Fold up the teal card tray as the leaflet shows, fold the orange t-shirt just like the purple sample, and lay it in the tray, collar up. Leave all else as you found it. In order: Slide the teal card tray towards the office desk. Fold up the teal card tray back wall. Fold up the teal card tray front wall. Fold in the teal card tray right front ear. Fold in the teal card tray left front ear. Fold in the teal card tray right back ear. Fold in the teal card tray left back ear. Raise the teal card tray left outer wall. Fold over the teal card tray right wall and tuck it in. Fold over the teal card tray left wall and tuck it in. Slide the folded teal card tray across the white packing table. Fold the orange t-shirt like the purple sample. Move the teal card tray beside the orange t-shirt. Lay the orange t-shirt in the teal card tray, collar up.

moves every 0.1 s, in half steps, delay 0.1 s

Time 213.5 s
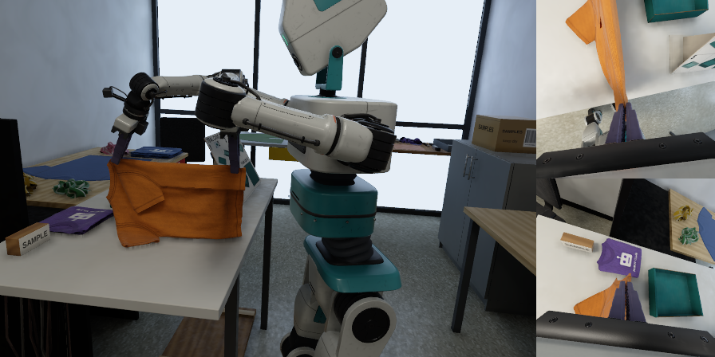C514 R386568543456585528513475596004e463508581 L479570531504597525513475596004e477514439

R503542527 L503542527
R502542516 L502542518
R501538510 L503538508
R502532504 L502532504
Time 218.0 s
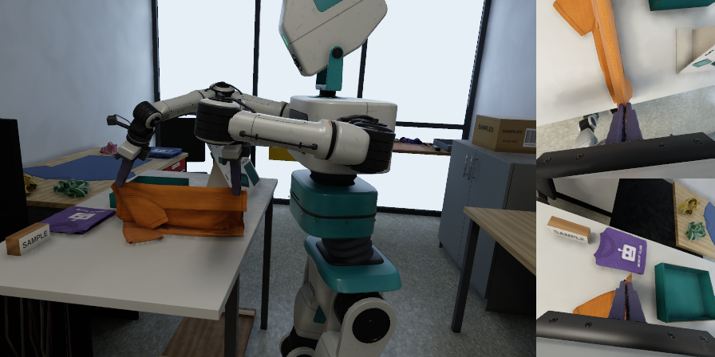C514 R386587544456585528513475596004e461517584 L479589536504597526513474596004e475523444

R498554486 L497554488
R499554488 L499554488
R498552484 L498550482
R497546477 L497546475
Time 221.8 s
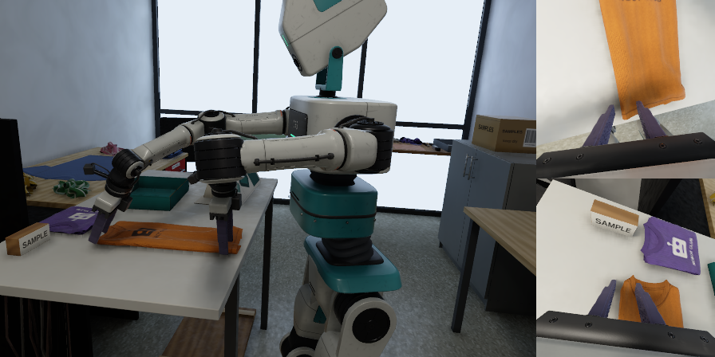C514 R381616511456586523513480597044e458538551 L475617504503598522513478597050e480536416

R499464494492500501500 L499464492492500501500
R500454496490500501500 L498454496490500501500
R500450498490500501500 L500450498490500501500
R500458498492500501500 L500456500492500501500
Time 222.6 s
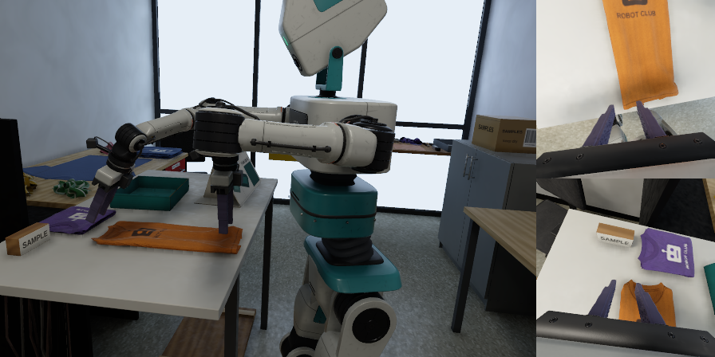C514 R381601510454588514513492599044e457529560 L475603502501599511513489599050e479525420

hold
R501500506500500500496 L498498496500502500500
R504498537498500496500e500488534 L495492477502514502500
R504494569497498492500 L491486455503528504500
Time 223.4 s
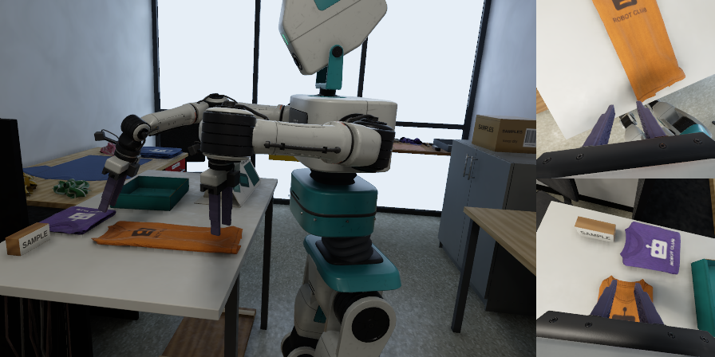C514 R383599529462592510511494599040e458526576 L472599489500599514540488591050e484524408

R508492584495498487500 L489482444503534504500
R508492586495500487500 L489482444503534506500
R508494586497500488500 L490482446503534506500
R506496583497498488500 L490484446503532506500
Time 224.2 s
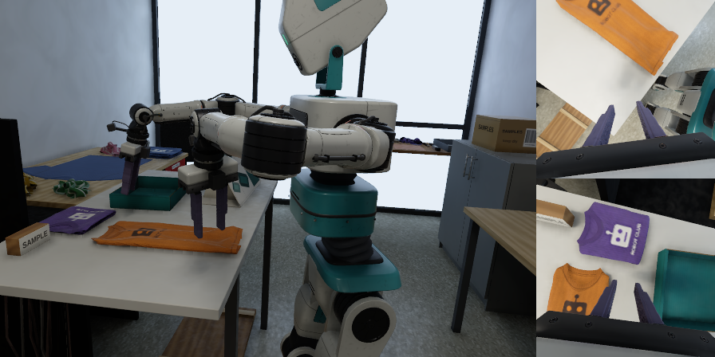C514 R385598567479598504507497600040e465527599 L468591464499598520580488559050e502525385

R506514583495498489500 L491490444503534506500
R506516583497500490500 L490492446503532506500
R508518582499500490500 L490492446503532506500
R507524573499498492500 L491492444501534506500
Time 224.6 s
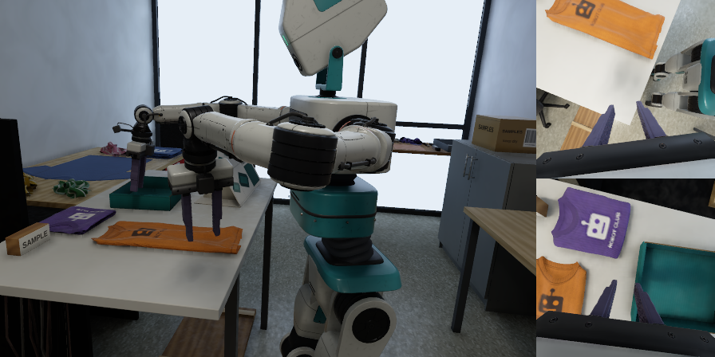C514 R387601585488599501506500600040e468530603 L466589452500597523593491537050e512526378

R503532545498498496500 L491492444501534506500
R498540516 L493492445503534506500
R494542499 L491492444503534506500
R494540497 L491492444503534504500
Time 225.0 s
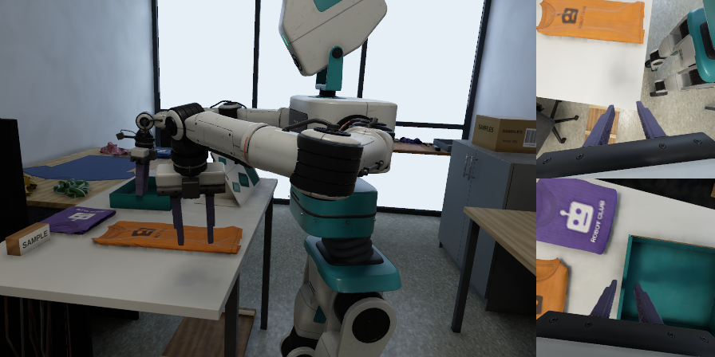C514 R387609594491600500505501600040e468533603 L464587440501597526599496511050e519528374

R496536500 L491492444503534504500
R498530502 L492492449503530506500
R498518500 L496494469502518504500
hold
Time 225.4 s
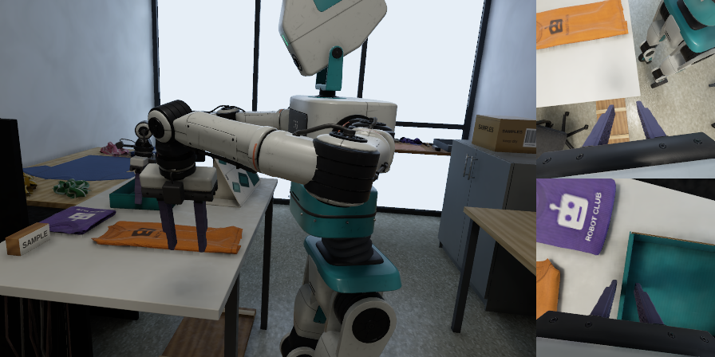C514 R386616593491600500505500600040e467537601 L463585428504596528599500488050e524529372

hold
hold
R500498500500500500496
hold
R500500500500500500496
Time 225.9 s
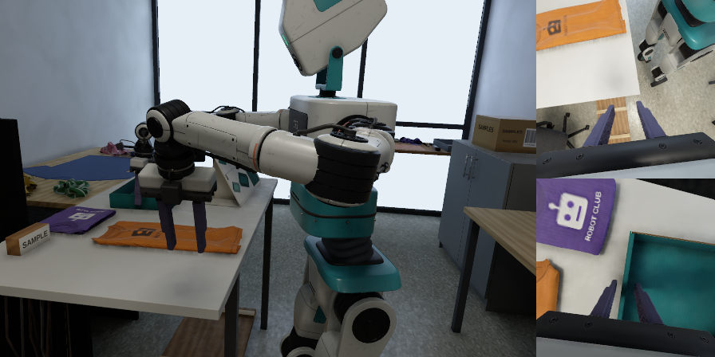C514 R386616593491600500505500600040e467538601 L463585428504596528599500487050e524529372

L500500500
R500500500500500500496
hold
R500500500500500500496
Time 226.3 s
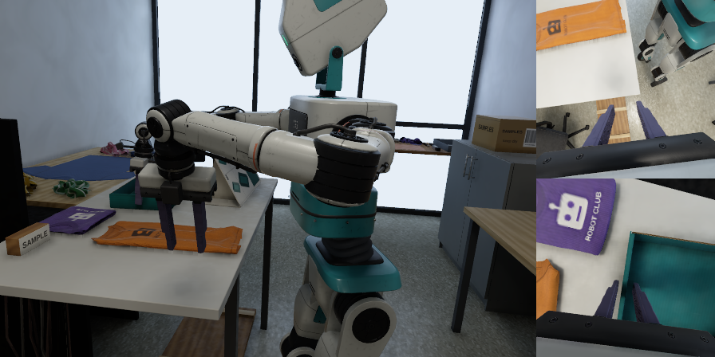C514 R386616593491600500505500600032e467538601 L463585428504596527599500487050e524529372

hold
R500500500500500500496
hold
R500500500500500500496
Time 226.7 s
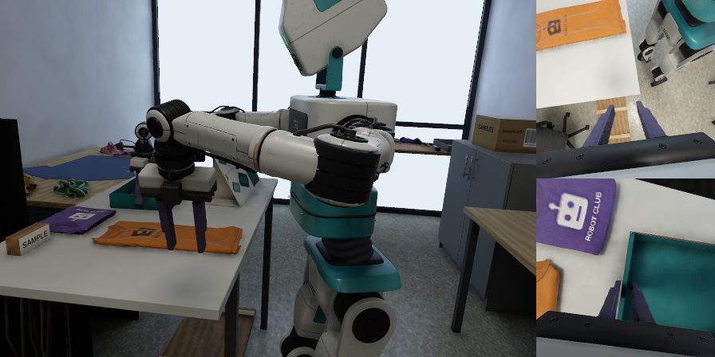C514 R386616593491600500505500600024e467538601 L463585428504596527599500487050e524529372

hold
R500500500500500500496
hold
R500500500500500500496
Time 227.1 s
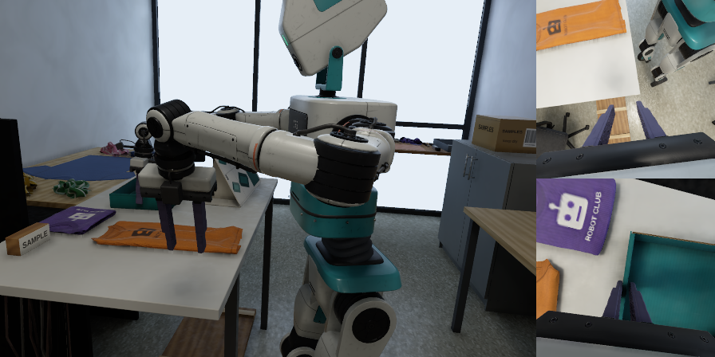C514 R386616593491600500505500600016e467538601 L463585428504596528599500487050e524529372

hold
R500500500500500500497
hold
R500500500500500500497
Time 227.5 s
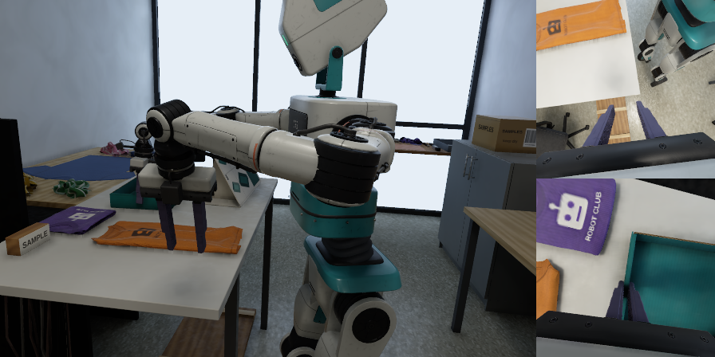C514 R386616593491600500505500600010e467538601 L463585428504596528599500487050e524529372

hold
hold
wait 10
R500494500
R500486500
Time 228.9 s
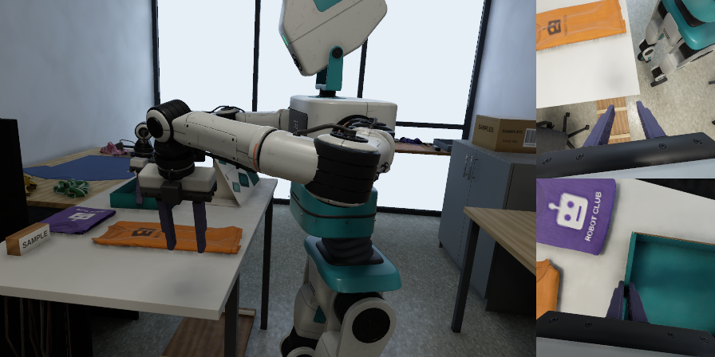C514 R386616593491600500505500600009e467538601 L463585428504596527599500487050e524529372

R500478500
R500472500
R500466500
R500464500e498476502
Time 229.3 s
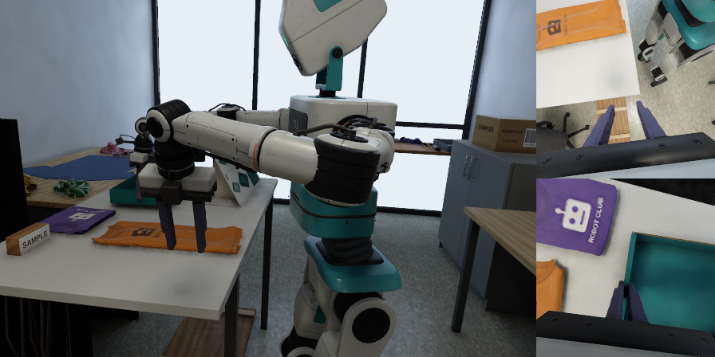C514 R386611593491600500505501600009e467536602 L463585428504596527599500487050e524529372

R500468500
R500472500
R502484502
hold
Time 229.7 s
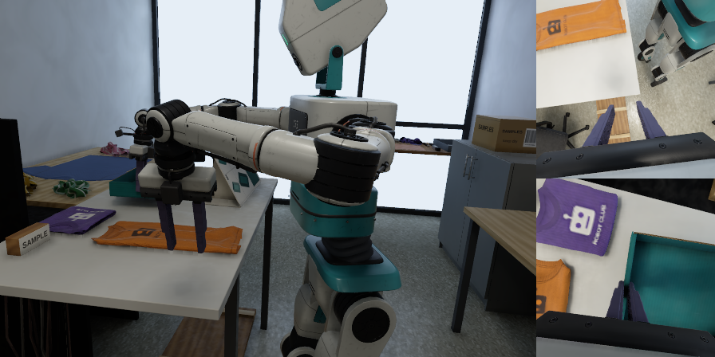C514 R386605593490600500505501600009e467532602 L463585428504596527599500487050e524529372

hold
hold
R506494487
R514486471502498500500
R516484466502494500500
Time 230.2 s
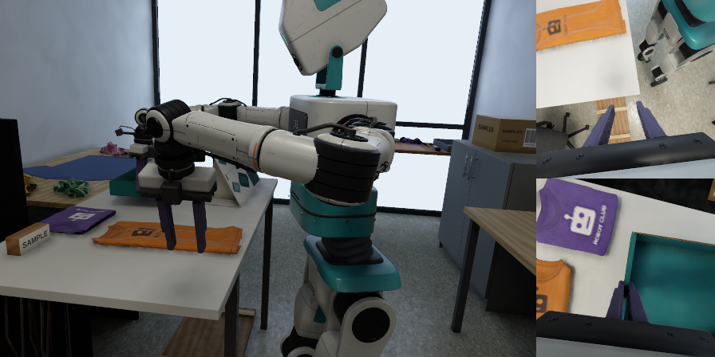C514 R387604592491600500505501600009e468531603 L463585428504596527599500487050e524529372

R517486464500494498500
R519490462500494498500
R519494458500492500500
R521496456500488500500
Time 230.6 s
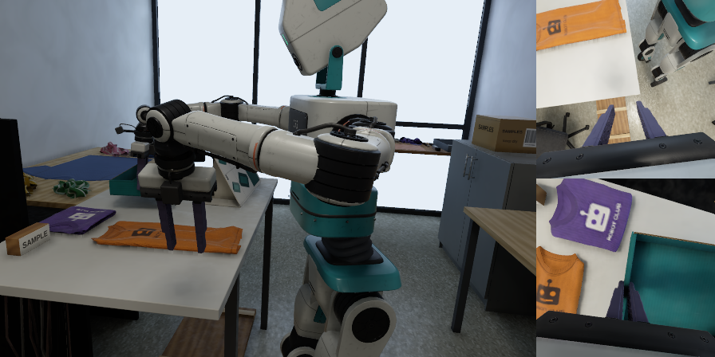C514 R391601584491600500501500600009e469529605 L463585428504596528599500487050e524529372

R522496452500484500500
R524498449500480500500
R527498447500478500500
R531498443500474498500
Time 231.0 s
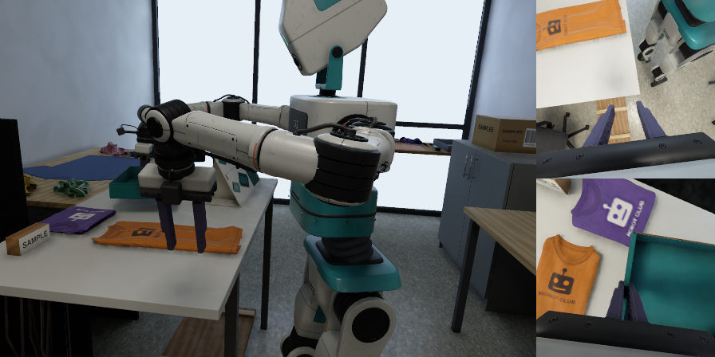C514 R396601574491600499489500599009e470528607 L463585428504596528599500487050e524529372

R536500440500472498500
R540500436500472500500
R546500433500470500500
R553500430500470500500e498488496
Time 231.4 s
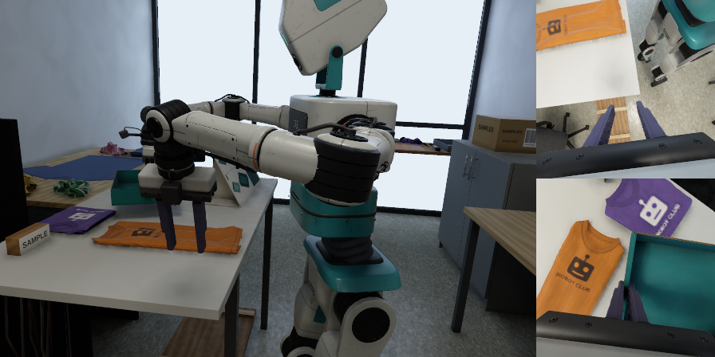C514 R404600560491600497468500595009e470528607 L463585428504596527599500487050e524529372

R555500426500468500500e495492491 Le500496500
R558498424500468500500e492496487
R560500425500468498500
R560500423500470498500
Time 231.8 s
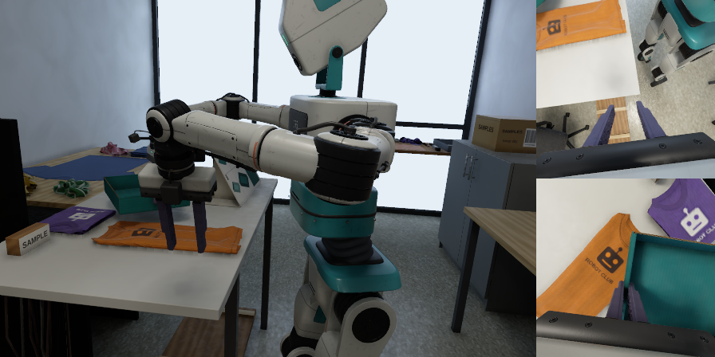C514 R416600544492600495446500584009e469526605 L463585428504596527599500487050e524529372

R562500421500472500500
R562500423500472500500
R560500425500474500500
R560500425500476500500
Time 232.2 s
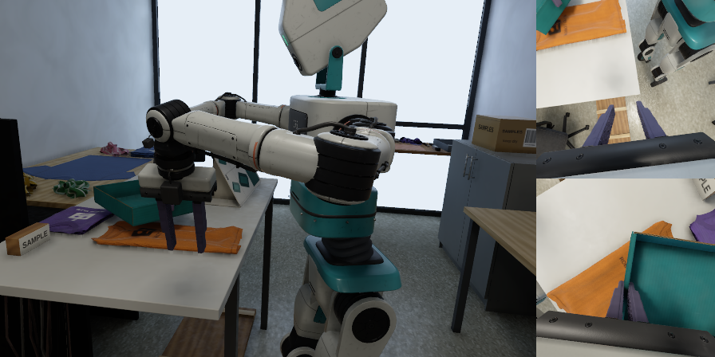C514 R430600527493600494429499570009e466526599 L463585428504596527599500487050e524529372

R560500425500478498500e480490451
R557498426500478498500
R555498428500480500500
R555500432500480500500
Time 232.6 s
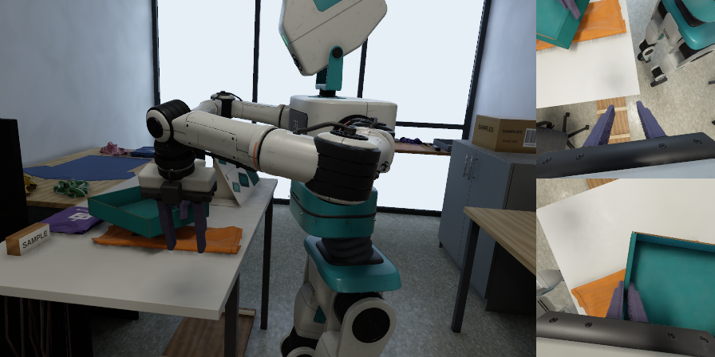C514 R443600510495600493417500556009e461525588 L463585428504596527599500487050e524529372

R552500434500480500500
R548500435498480500500
R544500437498482500500
R540500440500482500500
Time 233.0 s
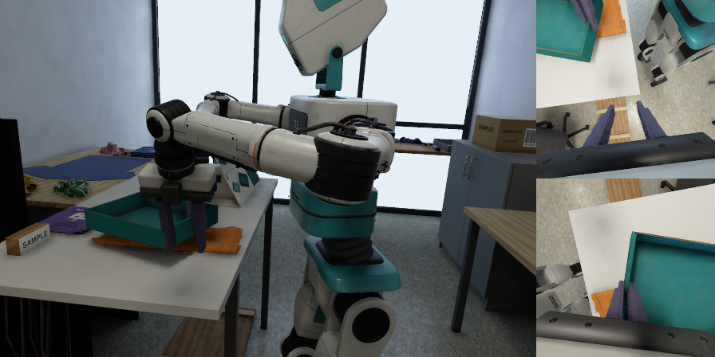C514 R454600496496600492410500543009e458525576 L463585428504596527599500487050e524529372

R535500444500482500500
R530500449500484500500
R528502453500486502500
R524506455500486502500
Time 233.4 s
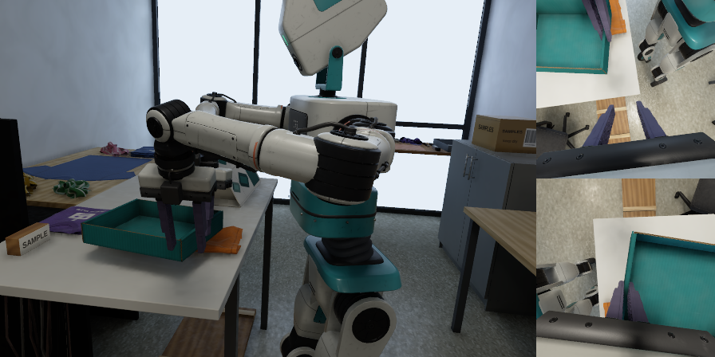C514 R463601483498600492405500531009e457525563 L463585428504596527599500487050e524529372

R521510456498486500500
R521516462498486500500
R518520466500488502500
R516524470500492502500
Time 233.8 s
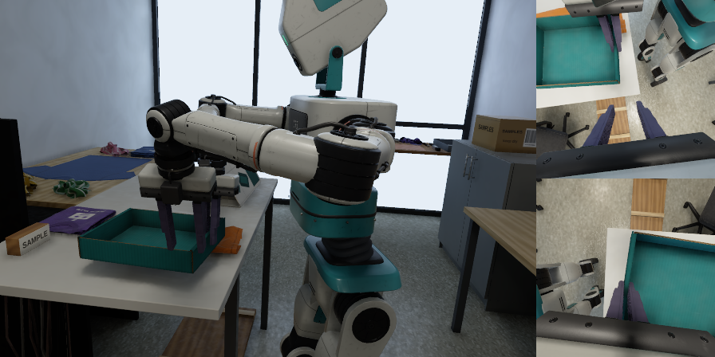C514 R468603474498600491402500520009e458527553 L463585428504596527599500487050e524529372

R511528475500492500500
R508532483500494500500
R505534489
R505530495500498502500
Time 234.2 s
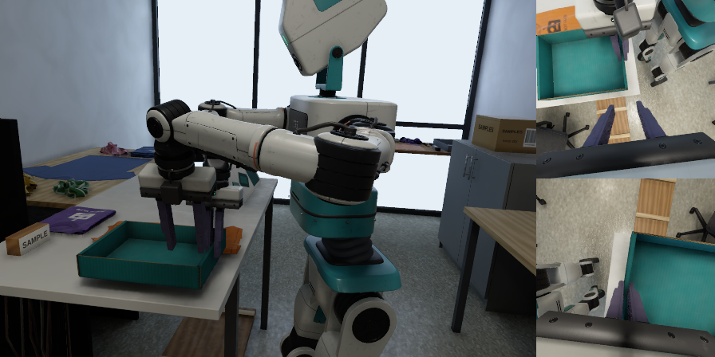C514 R471609468499600492401500514009e459531547 L463585428504596527599500487050e524529372

R500526498
R498520500
R498514500
R500508500
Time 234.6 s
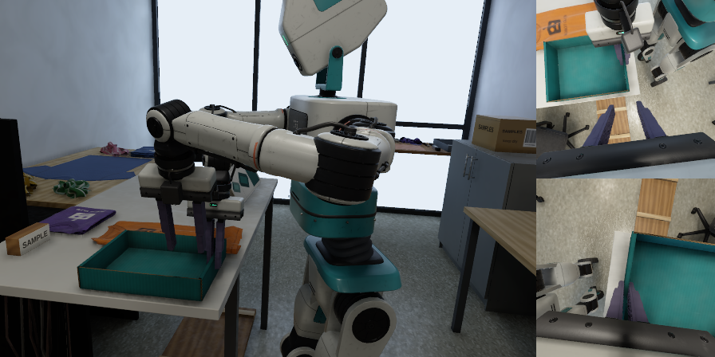C514 R471615467498600492401499513009e459534546 L463585428504596527599500487050e524529372

R500506500
hold
R500504502500500500500
hold
hold
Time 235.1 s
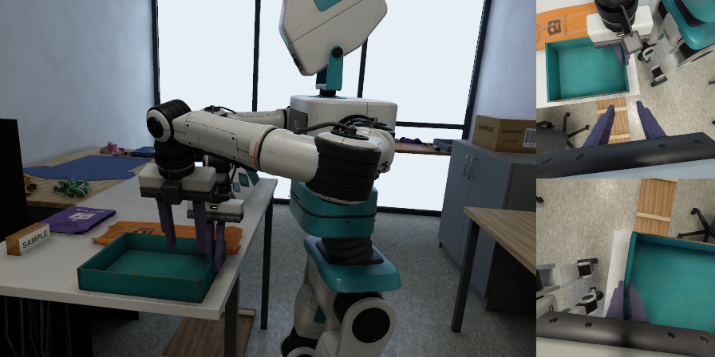C514 R471616467498600491401499513009e459535546 L463585428504596528599500487050e524529372

R500504500500500500540
R500502502500500500540
R500502502500500500540
R500502500500500500540
R500500500500500500523
hold
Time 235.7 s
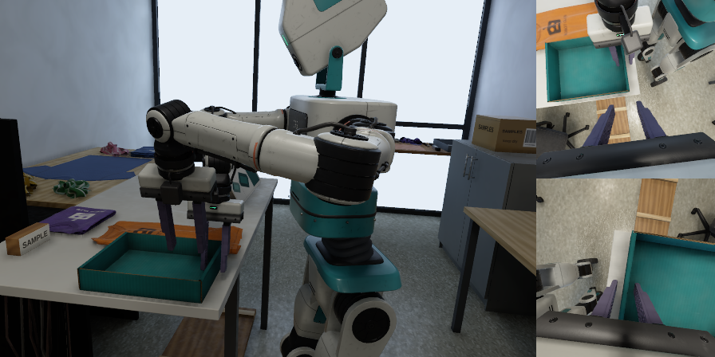C514 R471617467498600491401499513048e459535546 L463585428504596528599500487050e524529372

R500500500
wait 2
R500498500
R500496500
R500488500
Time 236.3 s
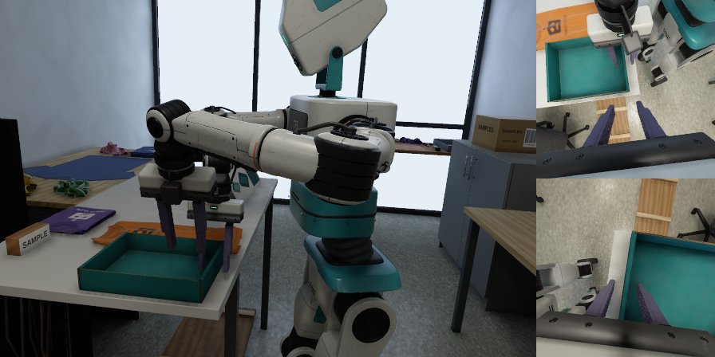C514 R471616467498600491401499513050e459535546 L463585428504596527599500487050e524529372

R500480500
R500466500
R500456500
R500450500
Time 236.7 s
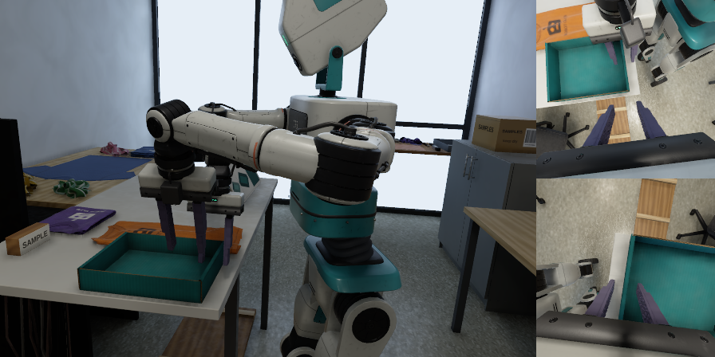C514 R471611467498600491401499513050e459532546 L463585428504596528599500487050e524529372

R502452500
R502472500
R500492500
hold
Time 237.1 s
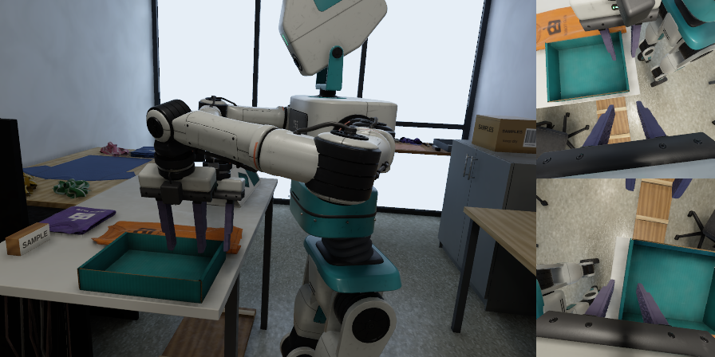C514 R471603467498600491401499513050e459527547 L463585428504596528599500487050e524529372

hold
R487498527498500500500 L489508527
R473498553496500500500e490494567 L477516554
R468498567496498500500e493490578 L472520565
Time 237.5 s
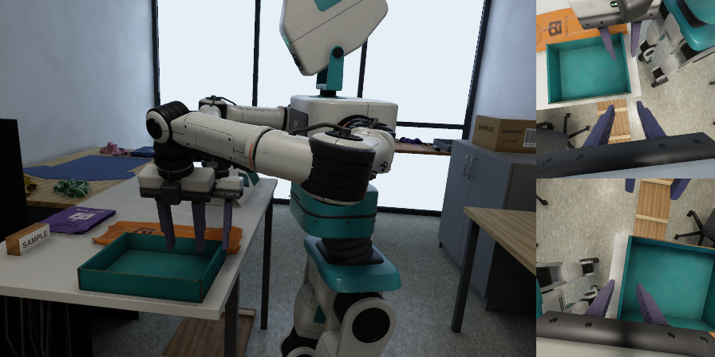C514 R469602471498599490401499513050e458527550 L461586432504596528599500487050e523529372

R470498565496498500500e497496576 L472520563e451500524
R470496561496500502500 L475520559500498500500
R470496563496500502500 L474518561
R470498565496498500500 L476520564
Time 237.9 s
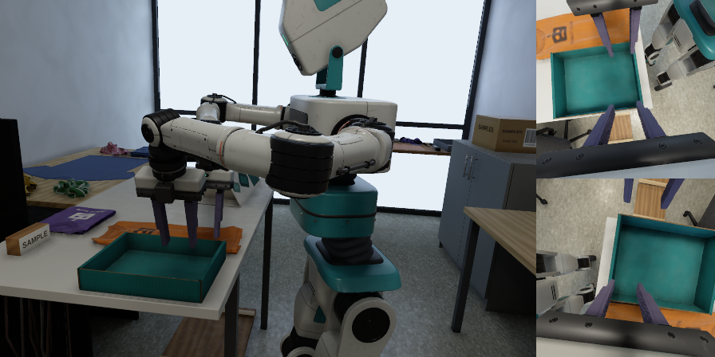C514 R462602485498599486401499512050e457526567 L455591446504596527599499488050e511529378

R470498563496498500500 L474518561500498502500
R470498563 L474518561
R470498563496500500500 L474520561
R468502563496498502500 L472520561
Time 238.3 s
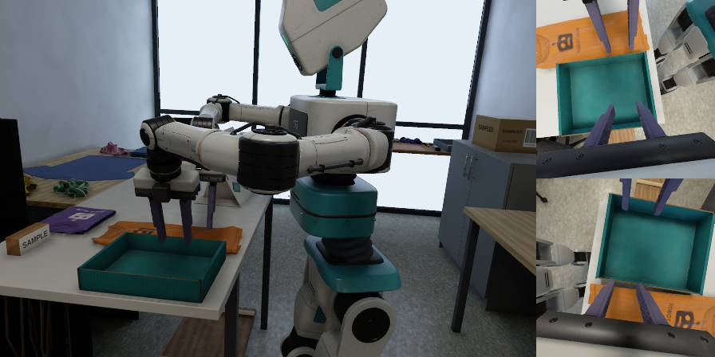C514 R455601500498599483401500511050e460527584 L449595460504596527599500488050e500531386

R468504563496498502500 L472516563502498500500
R470504563496500500500 L474514563e462502548
R470506563496500500500 L476514564e462500550
R470508563 L476510564500498502500
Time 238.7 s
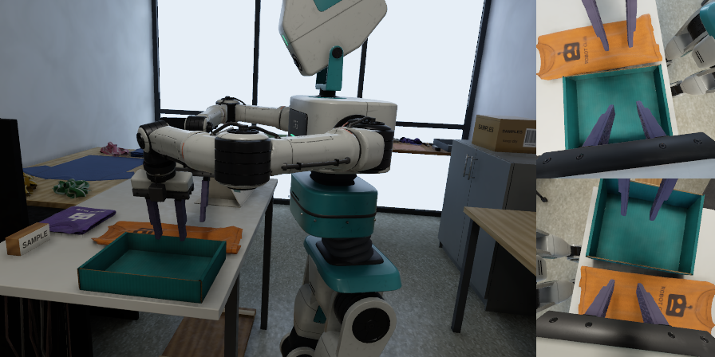C514 R449602514498598479401500511050e466529599 L443599474504596528599499489050e491532397

R470510563498498502500 L476508564
R470508561496498502500 L476506564
R470508563496500500500 L476504566
R470508563496500500500 L476504566
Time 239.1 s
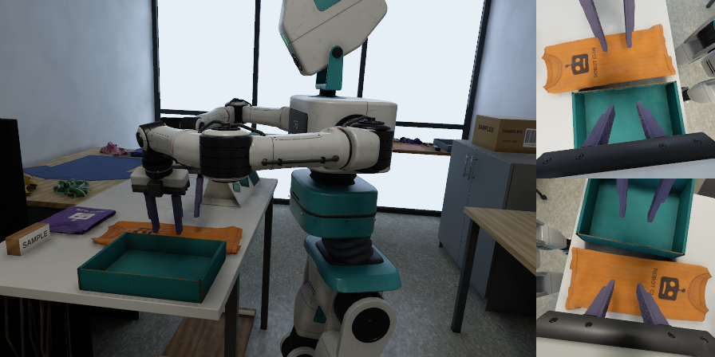C514 R442604527497597476400500509050e473531611 L438600488503596527599499490050e483533409

R468508563496498502500e534502538 L476504566500498500500
R468510563496498502500e530500534 L476508564
R473510559 L480514562
R483504536498500500500 L485526557
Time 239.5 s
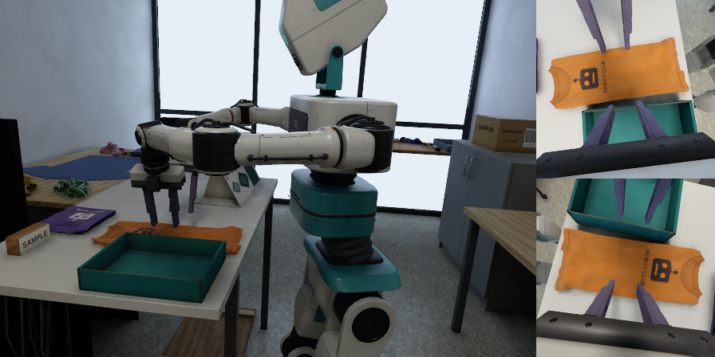C514 R435606541497596473400499508050e480532619 L433602503504596527600499491050e477534423

L488532551502498502500
L492522529
hold
hold
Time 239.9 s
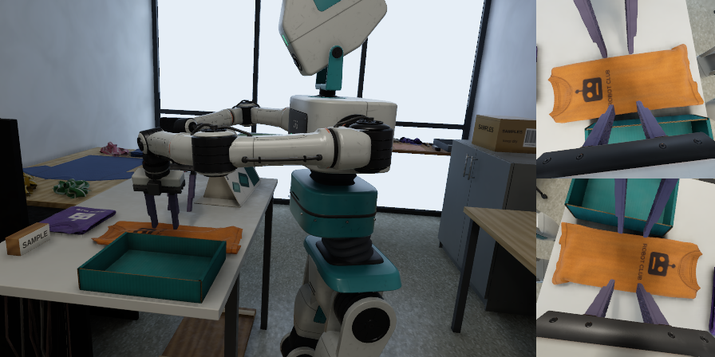C514 R434606544497596472400500508050e483533621 L431607511503596528600500492050e475537434

hold
hold
hold
R500520500 L500518500
R500540500 L500538500
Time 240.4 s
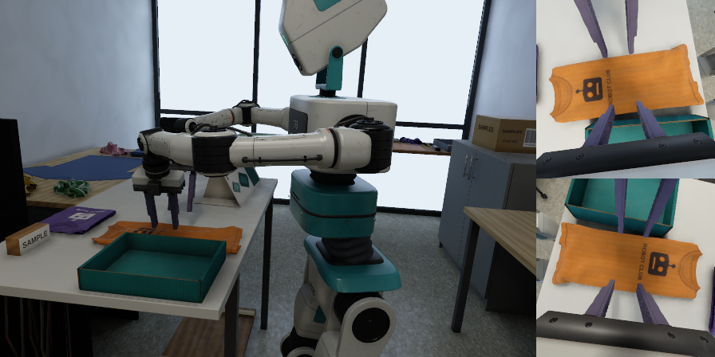C514 R434606544497596472400500508050e482533621 L431607511502596528600500492050e475537433

R498546500 L500546502
R500542500 L500540500
R500536500 L502534498
R500528500 L500528500
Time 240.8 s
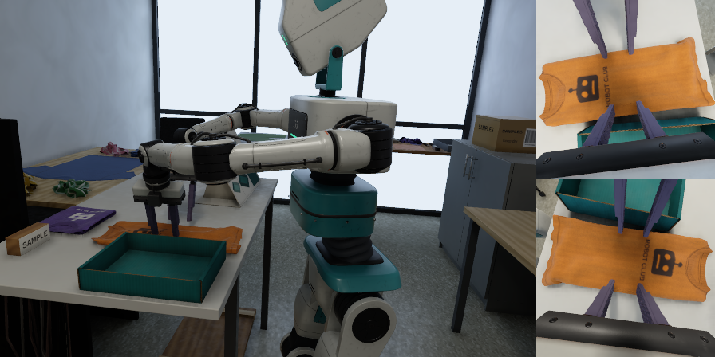C514 R433615544497596472400500508050e482536620 L431616511503596528600500492050e476541434

R500520500 L500522500
R500516500 L500516500
R500512500 L500510500
R500510500 L500508500
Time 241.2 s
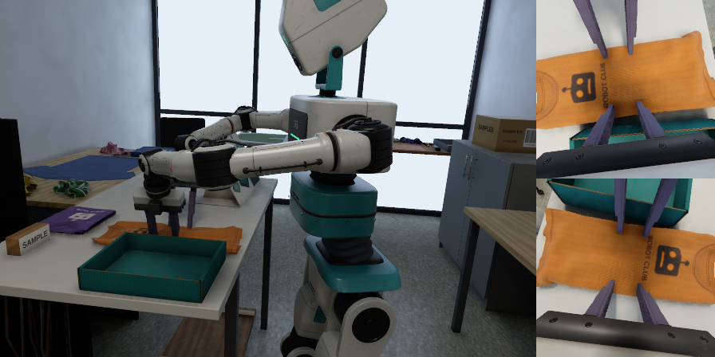C514 R434620544497596472400500508050e481538620 L431620511503596528600500492050e476544435

L500508500
hold
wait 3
R500506500500500500490 L498506498498500500490
R500506500500500500490 L498506498498500500490
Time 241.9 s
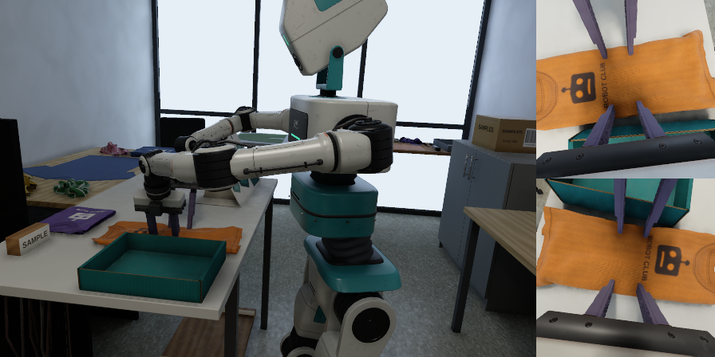C514 R433621544497596472400499508050e481538620 L431621511502596528600500492050e476544435

R500506500500500500490 L500504498500500500490
hold
R500506502500500498490 L498504500500500500490
R502506502500500498490 L500506500500500500490
